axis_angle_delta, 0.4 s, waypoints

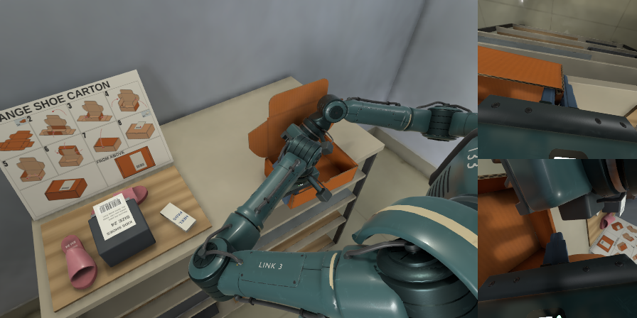R 467 103 82, 7 71 -70, 6 70 71, 0. L 393 118 28, 13 0 -99, 7 100 1, 9. Base. Camera 48 449 696, 60 -32 -73, -51 -86 -4

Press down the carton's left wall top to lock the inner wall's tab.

right position: -0.2 0.0 -2.2; rotation: -0.91 0.40 0.00 2.2
left position: 0.0 0.1 -0.2; rotation: -0.43 -0.30 0.85 0.3; gripper: 1.0
base: 0.0 0.0 0.0
